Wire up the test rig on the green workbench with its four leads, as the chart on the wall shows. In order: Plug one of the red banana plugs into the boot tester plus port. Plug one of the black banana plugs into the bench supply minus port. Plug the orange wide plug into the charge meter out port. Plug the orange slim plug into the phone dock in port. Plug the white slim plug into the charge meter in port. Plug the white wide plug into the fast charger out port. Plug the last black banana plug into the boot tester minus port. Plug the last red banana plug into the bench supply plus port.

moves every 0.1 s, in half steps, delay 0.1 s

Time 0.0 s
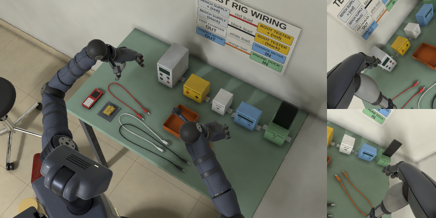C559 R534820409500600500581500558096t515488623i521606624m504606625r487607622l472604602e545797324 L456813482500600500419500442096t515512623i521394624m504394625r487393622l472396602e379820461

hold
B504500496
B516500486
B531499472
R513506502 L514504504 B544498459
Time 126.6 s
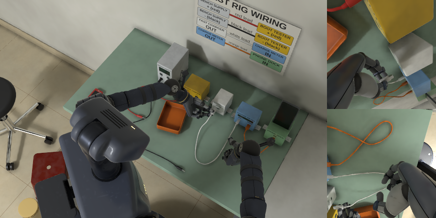C559 R557855418464551578514586450011t518529606i517566607m506543574r490541566l479539560e557789317 L543871469592513463510401490003t516460623i523441624m506442624r490457556l478458551e433822446

L503530505m500507497
L501530502
L501530502
L501526502
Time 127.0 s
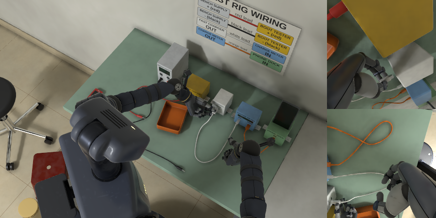C559 R557855418464551578514586450011t518529606i517566607m506543574r490541566l479539560e557789317 L545878472592513463510401490003t516460623i523441624m507442624r490457556l478458551e438823445

L501516502
hold
hold
hold
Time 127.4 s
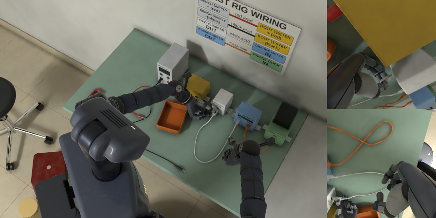C559 R557855418464551578514586450011t518529606i517566607m506543574r490541566l479539560e557789317 L545881472592513463510401490003t516461623i523441624m507443624r490457556l478458551e440824444

L501502502504502502500
L502502503507502508500
L501502506509500508500
L501502506508500507500
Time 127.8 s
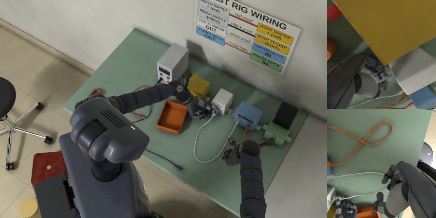C559 R557855418464551578514586450011t518529606i517566607m506543574r490541566l479539560e557789317 L546881472591517462513402488003t516461623i523441624m507444624r490457556l478458551e441823445

L503500505
L503500505
L503500505500500500500
L505500504
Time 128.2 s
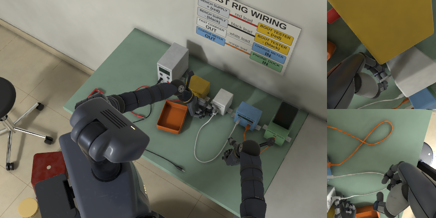C559 R557855418464551578514586450011t518529606i517566607m506543574r490541566l479539560e557789317 L546882474591521463516403484003t516461623i523441624m507443624r490457556l478458551e441823446

hold
hold
hold
Lt502479491i498510497m499510495r500500501
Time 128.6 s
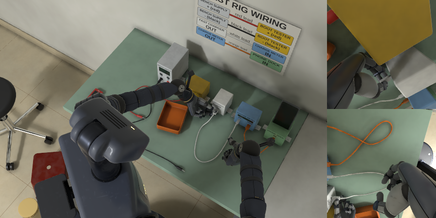C559 R557855418464551578514586450011t518529606i517566607m506543574r490541566l479539560e557789317 L546882474590521463516403484003t516461623i523442624m507443624r490457556l478458551e442823446

Lt503469484i497515494m499515492
Lt504468483m499515491
Lt504468483i498516493m498516491r500500499
hold
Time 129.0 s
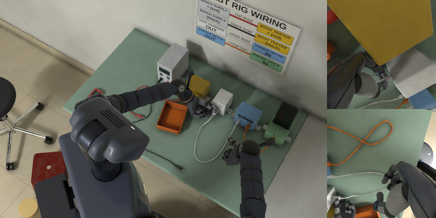C559 R557855418464551578514586450011t518529606i517566607m506543574r490541566l479539560e557789317 L546882474590521463516403484002t516460623i523443624m510444624r490457557l478458551e442823446

hold
Lt505467482i497517493m503515492
hold
L501500502
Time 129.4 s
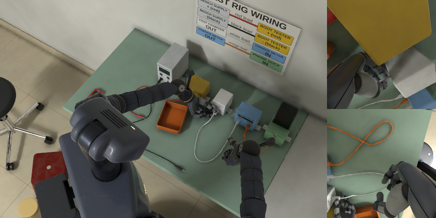C559 R557855418464551578514586450011t518529606i517566607m506543574r490541566l479539560e557789317 L546882474591521463516403484001t515460623i524443625m501445624r490457556l478458551e442823446

L502500503498500497500
L503500505497500495500
L506500506497500495500
L508500509496500493500
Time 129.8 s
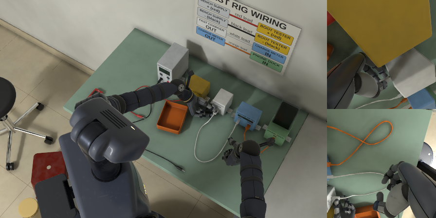C559 R557855418464551578514586450011t518529606i517566607m506543574r490541566l479539560e557789317 L547882474591518463514402485001t514460623i523443625m501445624r490457556l478458551e442823446

L509500511
L511500512
L513500515
L514500517
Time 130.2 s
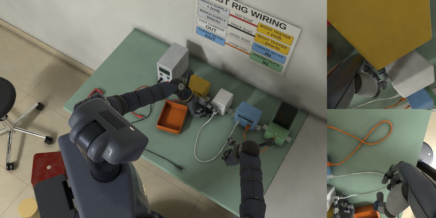C559 R556855418464551578514586450011t518529606i517566607m506543574r490541566l479539560e557789317 L547882475591516462512402487001t514460623i523443625m501445624r490457556l478458551e444823446

L514500517
L515498519
L515498519
hold
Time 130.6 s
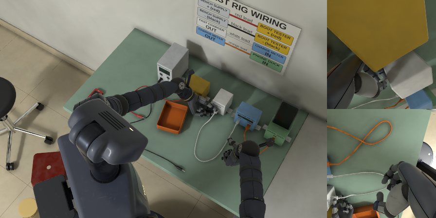C559 R556855418464551578514586450011t518529606i517566607m506543574r490541566l479539560e557789317 L548882476591516462512402487001t514460623i523443625m500445624r490457556l478458551e445822446

hold
hold
L509498508
L506498506
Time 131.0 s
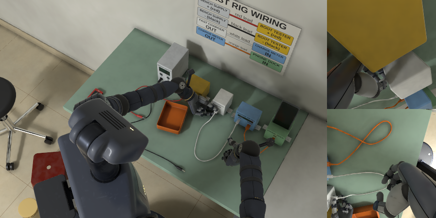C559 R556855418464551578514586450011t518529606i517566607m506543574r490541566l479539560e557789317 L548882476591516462512402487001t514460623i523443625m500445624r490457556l478458551e446822446

L504498502
L502498499t506467483
Lt504476489i498513495m505511494r500501502l500501501
Lt502493497i499503498m505502498r500502506l501502506
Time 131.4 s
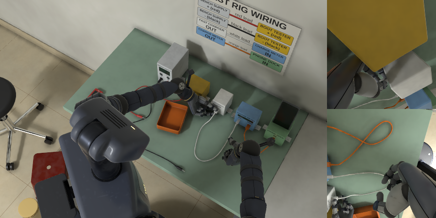C559 R557855418464551578514586450011t518529606i517566607m506543574r490541566l479539560e557789317 L548881476591516462512402487001t515460623i523442625m501445624r490457556l478459551e444823446

Lt500507501i500497500m504495501l501502505
Lt499509501i500497500m501494501r500501508
Lt498509502i500497501m501494501l500500502
Lt499505501m501494501r500501503
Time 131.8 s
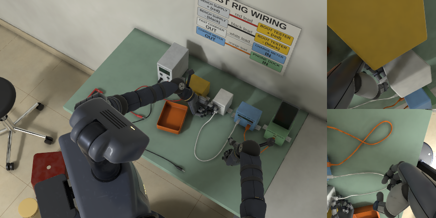C559 R557855418464551578514586450011t518529606i517566607m506543574r490541566l479539560e557789317 L548881476591516463512402487011t515466624i524439625m505442625r490460564l479461556e444823446

L501500502t500501500i500499500m502494501r500500501l500500502
L501500502
Lt500499500l500500502
L499502503
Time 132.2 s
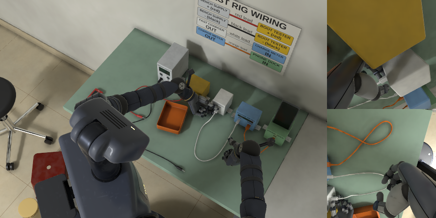C559 R557855418464551578514586450011t518529606i517566607m506543574r490541566l479539560e557789317 L548881476591516463512402487016t515468624i524437626m507438625r490460566l478461558e444823446

L498500504506500506500i500501499m500496500l501500501
L494498506511500515500i500502500
L486496508516500523500
L478490510519502528500i500502500m500499501e484476532
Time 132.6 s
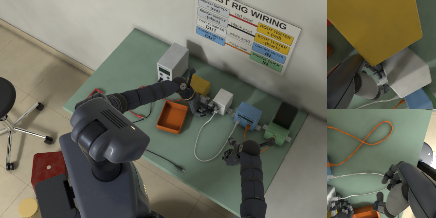C559 R557855418464551578514586450011t518529606i517566607m506543574r490541566l479539560e557789317 L547881476590524464519403482016t515468624i523438625m507435625r490460566l479461559e443822447

L476470507518510527500m499502500
L477452497514520524500m499503500
L477442483513528523500m500503499
L479440471514532520500i500499500m500502500
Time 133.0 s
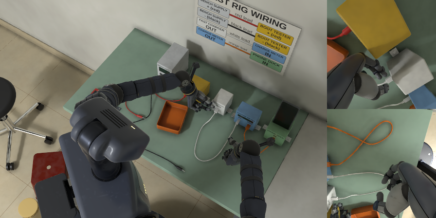C559 R557855418464551578514586450011t518529606i517566607m506543574r490541566l479539560e557789317 L542874477580546460534412468015t515468624i523439625m506437626r490460566l479461559e440816454

L477448456513532518500
L473458442513532518500
L472462435514534517500
L475464436513532515500
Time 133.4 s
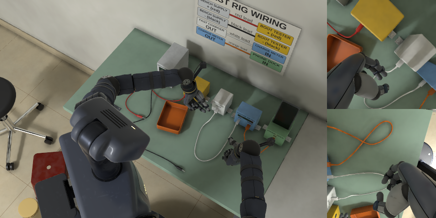C559 R557855418464551578514586450011t518529606i517566607m506543574r490541566l479539560e557789317 L536864466562560449537421451015t515468624i524438625m506438626r490460566l479461559e437810460

L479472448511526512500
L485480462507520508500
L493490481503510505500
hold
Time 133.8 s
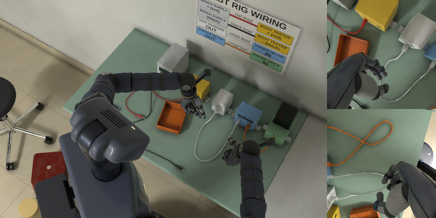C559 R557855418464551578514586450011t518529606i517566607m506543574r490541566l479539560e557789317 L531859456548569445533428439015t515468624i524438625m506438626r490460566l479461559e436808462

L499500498
hold
hold
Lt500505501i500494502m500503497
Lt500518502i499479503m499514485
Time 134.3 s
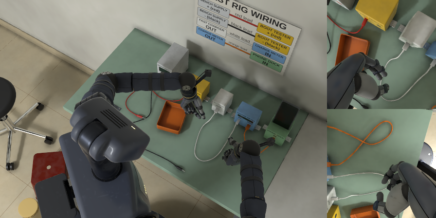C559 R557855418464551578514586450011t518529606i517566607m506543574r490541566l479539560e557789317 L531859456547569445533428439015t515468624i524438625m506438626r490460566l479461559e436807462

Lt500533501i495466501m499518468
Lt500536498i495465497m499512460
Lt500528496i494477495m501505469
Li495489497
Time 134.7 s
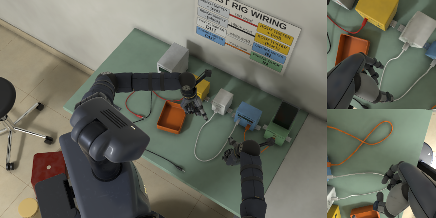C559 R557855418464551578514586450011t518529606i517566607m506543574r490541566l479539560e557789317 L531859456547569445533428439052t515498626i520405627m505457593r490460566l479461559e436807462

Lm501501494
Lm500500495
Li500499500m500499496
hold
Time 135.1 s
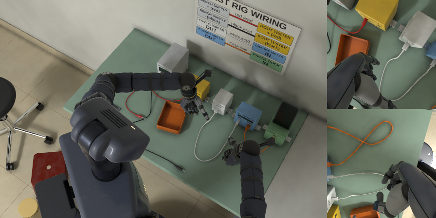C559 R557855418464551578514586450011t518529606i517566607m506543574r490541566l479539560e557789317 L531859456547569445533428439071t515512623i515395624m506457577r490460566l479461559e436807462

hold
hold
L495502491505508501500t501490501i500504501
L488506479509516504500t501484501i500511501
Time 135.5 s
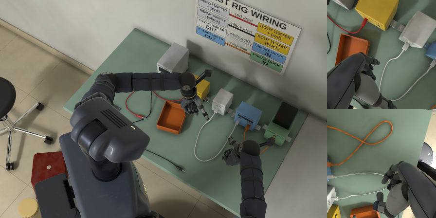C559 R557855418464551578514586450011t518529606i517566607m506543574r490541566l479539560e557789317 L531859456547569445533428439072t515513623i515394624m506456574r490460566l479461559e436807462

L479510468514522504500t500484498i500512501
L475514461517526506500t500487492i500514495
L472516459520530507500t500487484i499513488
L471516457521532509500t501490486i501513483
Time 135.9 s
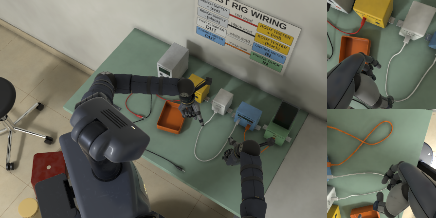C559 R557855418464551578514586450011t518529606i517566607m506543574r490541566l479539560e557789317 L526862450536575445525436428046t515494621i515409624m506456574r490460566l479461559e435807463

L471516454522532506500t501489490i501510487
L471516454522530506500t501489496i502510494
L470518455522530506500t500492499i501510499
L471516454521532504500t500495500i500505500
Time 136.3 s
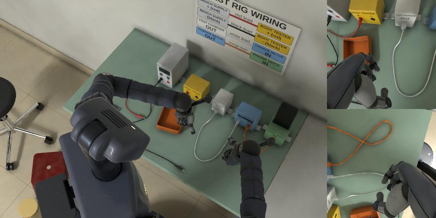C559 R557855418464551578514586450011t518529606i517566607m506543574r490541566l479539560e557789317 L520865441520585452510449414024t517480607i516425608m506456574r490460566l479461559e434808462

L471516454520532502500t500496500i500505500e498502497
L470516453521530500500t500503499i501502499e497504495
L469518454522530499500t501495497i502510496m500500498r500500498l500500498
L469518454522530499500t500499500i500502500m500500501r500501500l500500501
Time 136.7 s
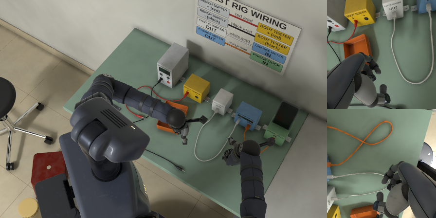C559 R557855418464551578514586450011t518529606i517566607m506543574r490541566l479539560e557789317 L513869432509592463490464407015t517474607i517432608m506456574r490460566l479461559e433809461

L469518454521530497500m500500501r500500501l500500501
L469518454520532495500t500498500i500501501m500500501r500500501l500500501
L469516454520532495500t501500501i500498501
L469518454520530495500
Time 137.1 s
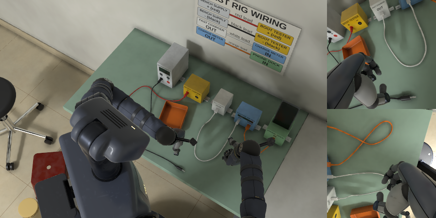C559 R557855418464551578514586450011t518529606i517566607m506543574r490541566l479539560e557789317 L506873422504597477467479408011t517472606i518435607m506456574r490460566l479461560e431812458

L469518454519530493500
L468518456519530493500
L476514466516524495500e496510489
L482510476512516497500e500508493
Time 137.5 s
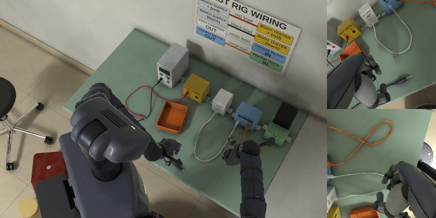C559 R557855418464551578514586450011t518529606i517566607m506543574r490541566l479539560e557789317 L499877413504599491447495416012t518472607i518434608m506456574r490460566l479461559e428815454

L492504486506508499500
L497502495
hold
hold
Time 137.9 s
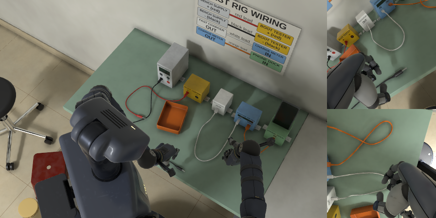C559 R557855418464551578514586450011t518529606i517566607m506543574r490541566l479539560e557789317 L497878410505600496440500420012t518472607i518434608m506456574r490460566l479461559e429816453

L515518498500496500500
L532538495500492500500
L538550494500490500500
L532552495500492500500
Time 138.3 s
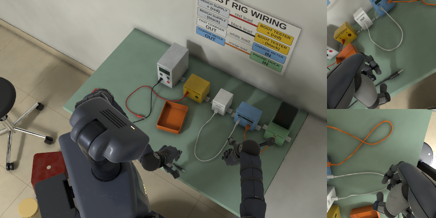C559 R557855418464551578514586450011t518529606i517566607m506543574r490541566l479539560e557789317 L501884409505600496443500418012t518472607i518434608m506456574r490460566l479461559e431819450

L520546498
L504536500500498500500e508508491
L498520501e505502497
Le503500501
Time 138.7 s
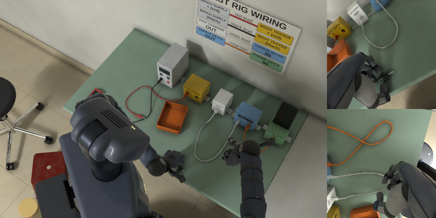C559 R557855418464551578514586450011t518529606i517566607m506543574r490541566l479539560e557789317 L504893409505600496446500416012t518472607i518434608m506456574r490460566l479461559e434823446

hold
Lt499495500i500504500
Li500505500
L500500500
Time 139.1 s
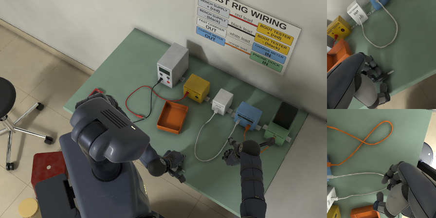C559 R557855418464551578514586450011t518529606i517566607m506543574r490541566l479539560e557789317 L504893409505600496446500416009t517470607i518435608m506456574r490460566l479461559e434823446

Li500505500
Li501505500
Lt501498500i501505500
Lt501497500i501505500
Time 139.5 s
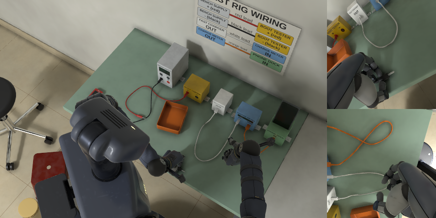C559 R557855418464551578514586450011t518529606i517566607m506543574r490541566l479539560e557789317 L504893409505600496446500416003t517467607i518441608m506457574r490460566l479461559e434823446

Li500501500
Lt500499498i500502498
Lt500497497i500504497m500500497r500500497l500500498
Lt500495496i501506496l501500497
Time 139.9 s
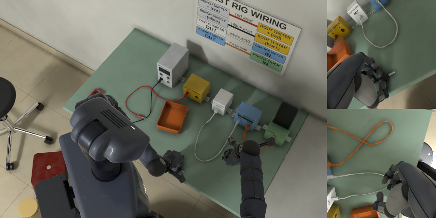C559 R557855418464551578514586450011t518529606i517566607m506543574r490541566l479539560e557789317 L504893409505600496446500416002t517466607i519443608m506456574r490460566l479461559e434823446

Lm500500497r500500497
Lt501495498i501506498m500500497r500500497l501499497
Li501506498m500500497r500500497
Lm500500497r500500497l500500498
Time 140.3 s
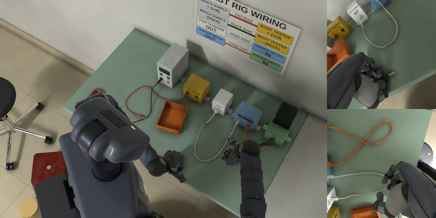C559 R557855418464551578514586450011t518529606i517566607m506543574r490541566l479539560e557789317 L504893409505600496446500416000t517466606i519444607m506456570r490460562l479460556e434823446

L500498500t501493497i502508496m500500497r500500497l500500498
L500484500499498498500t502486493i503513492m500500497r500499498
L499466503500494500500t503480488i504518487m500500497r500499498l500499498
L501440509500486500500
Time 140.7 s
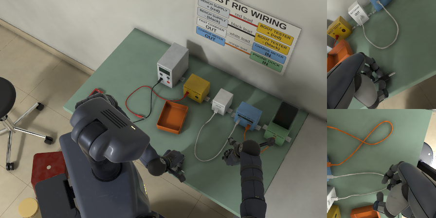C559 R557855418464551578514586450011t518529606i517566607m506543574r490541566l479539560e557789317 L505891409506600496447500415000t518465606i519445607m506456566r490460559l479460553e434823446

L502422520500476500500t502480488i504519487m500499498r500499498l500499498
L501424538500468500500e504490511
L502436555501464502500l500499499e505488516
L501446566501462502500i504520486m500499499r499499499e503488517
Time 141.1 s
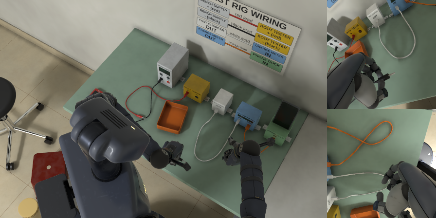C559 R557855418464551578514586450011t518529606i517566607m506543574r490541566l479539560e557789317 L505876415506600497464500407000t517464605i519445608m506455564r490459557l478459551e434821448

L500454572501460502500e502488515
L503462572500460500500
L504468571501460502500
L505478573501460502500
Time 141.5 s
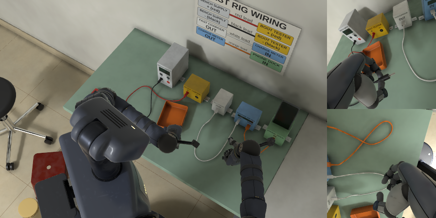C559 R557855418464551578514586450011t518529606i517566607m506543574r490541566l479539560e557789317 L505866430506600499492499400000t517464605i519445608m506454563r490458556l478458551e434818451

L508488574501462502500
L510500577501462502500
L513510578502460499500e516498504
L517520578502462499500e523500503
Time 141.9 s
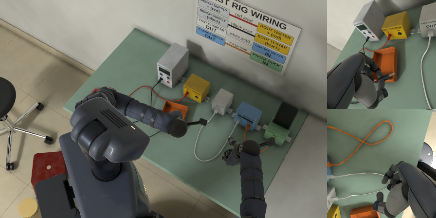C559 R557855418464551578514586450011t518529606i517566607m506543574r490541566l479539560e557789317 L507865447505600501521500402000t517464605i519445608m506454563r490458556l478458551e435818452

L517528578500462500500e526504497
L517532578500462500500e531506494
L518532575501462502500
L514528561501470502500
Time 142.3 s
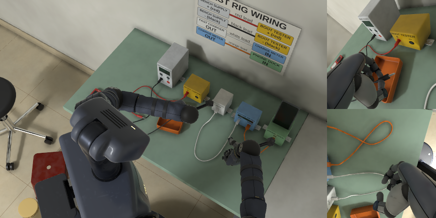C559 R557855418464551578514586450011t518529606i517566607m506543574r490541566l479539560e557789317 L511871464505600502548500412000t517464605i519445608m506454563r490458556l478458551e440818452

L511520542500478500500
L504508523
L501502506
L500500500502500499500
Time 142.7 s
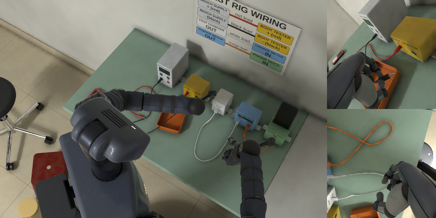C559 R557855418464551578514586450011t518529606i517566607m506543574r490541566l479539560e557789317 L512875472504600502560500420000t517464605i519445608m506454563r490458556l478458551e446819451

hold
L500500500t504481489i504520485r500499499
L504498507500492500500
L508498514498484501500
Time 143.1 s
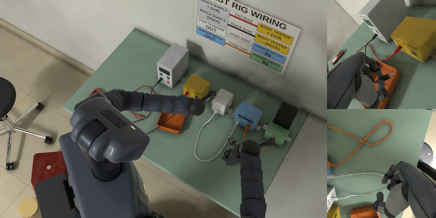C559 R557855418464551578514586450011t518529606i517566607m506543574r490541566l479539560e557789317 L513875472504600503560500420000t517464606i519445608m506454563r490458556l478458551e446819451

L515498522498476504500
L520498527498468504500
L522498531498464504500
L522498531496464505500
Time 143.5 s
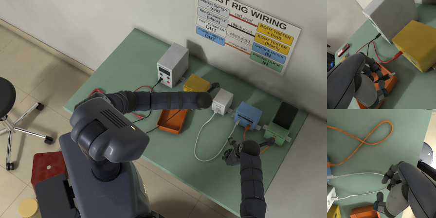C559 R557855418464551578514586450011t518529606i517566607m506543574r490541566l479539560e557789317 L516874477502600502575500434000t517464606i519445608m506454563r490457556l478458551e453819449

L520500530497466502500
L518504527497470502500
L512516521499478503500
L509526511499488503500
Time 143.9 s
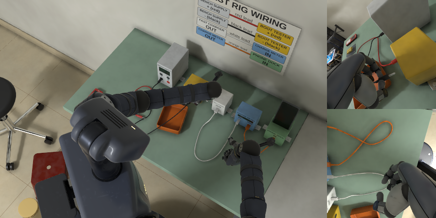C559 R557855418464551578514586450011t518529606i517566607m506543574r490541566l479539560e557789317 L520875483499600499589500454000t517464606i519445608m506454563r490457556l478458551e466817447

L504530507500494500500
L502528503
L501528502
L500526500
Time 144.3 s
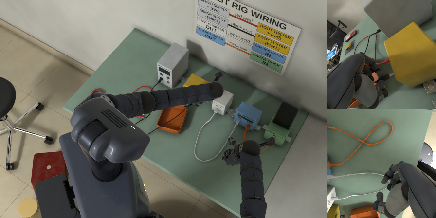C559 R557855418464551578514586450011t518529606i517566607m506543574r490541566l479539560e557789317 L521882484499600499590501457000t517464606i519445608m506454563r490457556l478458551e472816446

L500516500
hold
hold
hold
L501500502503502498500
